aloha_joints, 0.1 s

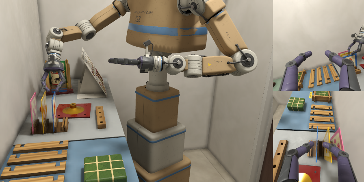R joints 52 19 -42 53 -61 -13 115, 539 -115 973, 29 61 -74, 92 -40 4, 23, tips 0 -20 146, 0 20 147. L joints -24 36 -10 129 2 0 103, 405 225 1154, 89 -45 8, -42 -88 -24, 36, tips 0 26 145, 0 -26 147. Torso joints 656. Base. Camera 831 999 1341, -54 -78 -32, -83 56 2
[-0.416, 0.624, -0.181, 2.244, 0.036, -0.007, 1.790, 0.28, 0.000, 0.026, 0.145, 0.000, -0.026, 0.147, 0.900, 0.324, -0.726, 0.918, -1.072, -0.225, 2.008, 0.18, 0.000, -0.020, 0.146, 0.000, 0.020, 0.147, 0.656, 0.000, 0.000, 0.000]

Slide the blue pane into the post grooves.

[-0.416, 0.624, -0.181, 2.244, 0.036, -0.007, 1.790, 0.28, 0.000, 0.026, 0.145, 0.000, -0.026, 0.147, 0.896, 0.315, -0.731, 0.904, -1.058, -0.223, 1.997, 0.14, 0.000, -0.016, 0.146, 0.000, 0.016, 0.147, 0.656, 0.000, 0.000, 0.000]
